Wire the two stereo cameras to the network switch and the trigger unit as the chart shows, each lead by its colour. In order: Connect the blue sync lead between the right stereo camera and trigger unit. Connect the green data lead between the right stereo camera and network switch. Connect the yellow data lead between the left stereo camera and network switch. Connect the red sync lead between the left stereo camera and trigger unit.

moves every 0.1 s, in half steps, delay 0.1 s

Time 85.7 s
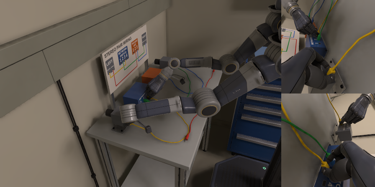C534 R495679496451583526451498413001t517536624i516559626m507545563r490543556l478542551e607640505 L467676440454584529449502414002t517465624i516441626m507454563r490457556l478458551e549628407

R488498517 L483496506
R484498519 L481498508
R484498521t501529487i506469484 L479498508t500472487
R484498521 L479498508
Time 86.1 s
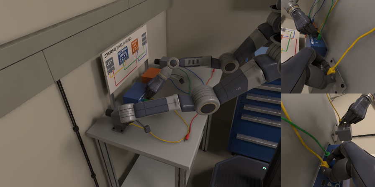C534 R495679496451583525451498413001t518536624i516559626m507545563r490543556l478542551e606639505 L466676441454584529449502414002t518465624i516441626m507454563r490457556l478458551e546624407

R484500521
Lt501473488i506531485
hold
hold
R497498512t501519493i504481492 L496498504t500483494i503520492
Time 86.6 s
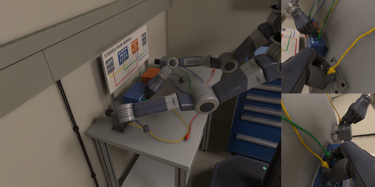C534 R494679497451583525451498413001t517535624i516559626m507545563r490543556l478542551e605638505 L465676441454584529448502414001t518464623i516441626m507454563r490457556l478458551e546624407

R505498509t500503499i500497499 L504498498t499497499i500504499
R507498507t500499500i499501500 L504498498t500501500i500499500
R508496505t500497500i498501500 L504496498t500502500i499498500
R512486501t500496500i499502499 L510486497t500503500i499497500
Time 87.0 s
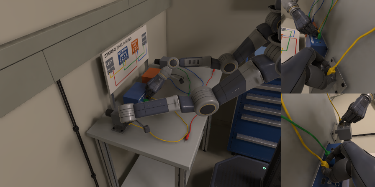C534 R495679497450583526451498413004t517535624i516562626m507545563r490543556l478542551e607640505 L465676440453584529449501414004t518466624i516439626m507454563r490457556l478458551e548628407

R520472496t500495500i499502499m500500502r500499501l500499501 L519470492t500503500
R529456489t499496500m500499506r500500503 L529454487i500498499
R534448485t498498500m500497505r500499505l500498505 L534448483t499501500i500498499m500500502r500501502l500501501
R529456487m499499506r500497505l501499504 L527456486t498501500m500502507r500502506l501502505
